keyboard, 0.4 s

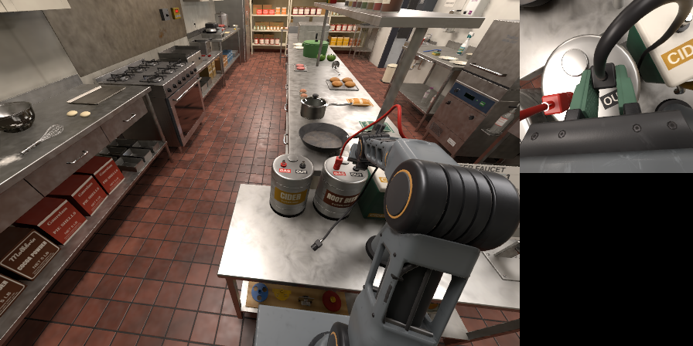R 375 452 572, 29 74 61, 91 -1 -42, 24. Base. Camera 1528, 0 67 74, 100 0 0

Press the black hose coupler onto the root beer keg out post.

> f9 x24
